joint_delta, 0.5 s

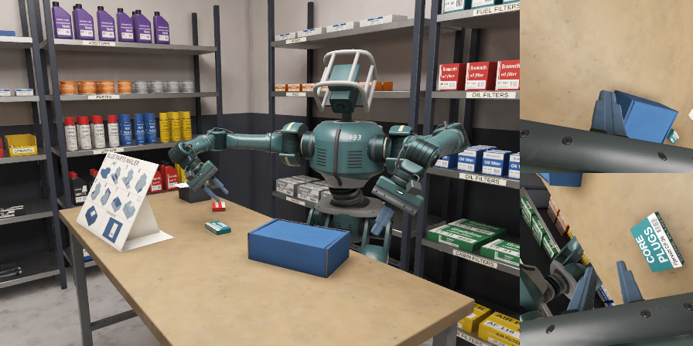R joints 100 64 -102 77 -45 100 -21, 426 -334 930, -34 58 -74, 46 -58 -67, 30. L joints 109 35 -117 50 -46 70 15, 651 266 963, 24 -41 -88, 8 -90 44, 0. Torso joints 297. Base. Camera 1625 470 1303, -86 -46 -20, -47 88 -1

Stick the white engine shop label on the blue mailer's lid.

R500500500499500500499500 L500499500500500500500501 B461449523
